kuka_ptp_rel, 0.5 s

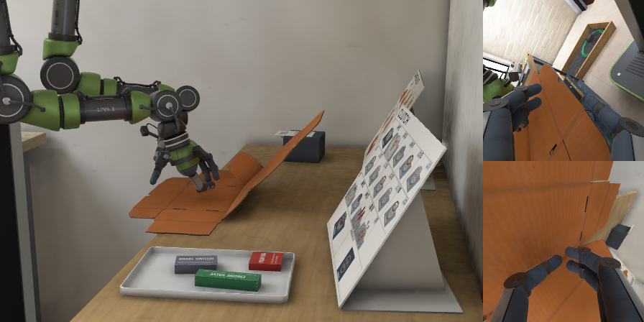R joints -34 -2 92 -9 -72 -47, 464 79 924, 33 66 -67, -12 73 67, 4, tips 0 -10 143, 12 11 145, -12 11 145. L joints 27 -15 98 16 -107 -99, 295 171 924, 1 -89 -45, -42 40 -81, 66, tips 0 42 145, 12 -41 147, -12 -41 147. Torso joints 795. Base. Camera 904 -1536 1367, -21 95 -23, 98 22 -1

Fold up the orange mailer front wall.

R: PTP_REL {A1 5.50, A2 6.59, A3 -6.18, A4 9.06, A5 -10.80, A6 -10.43}
R: GRIP(10.8)
R: SET_thumb({thumb_x 0.0, thumb_y -3.5, thumb_z 1.5})
R: SET_index({index_x 0.0, index_y 2.4, index_z 1.2})
R: SET_middle({middle_x 0.0, middle_y 2.4, middle_z 1.2})
L: PTP_REL {A1 -1.82, A2 -1.20, A3 -5.12, A4 10.39, A5 6.27, A6 18.65}
L: GRIP(66.2)
